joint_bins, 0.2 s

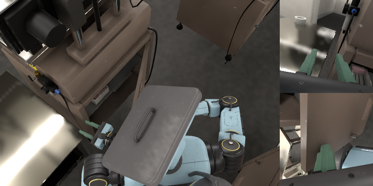R joints 54 27 -91 121 -141 55 -86, 299 67 613, 16 60 -78, 12 -80 -59, 0. L joints -23 15 -33 140 -81 -96 68, 265 311 713, 54 82 -19, 83 -55 1, 42. Torso joints 66. Camera -146 138 1995, 40 -7 -91, -12 -99 3

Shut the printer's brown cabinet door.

123 104 132 104 115 119 130 1 128 128 128 128 128 128 128 97 128
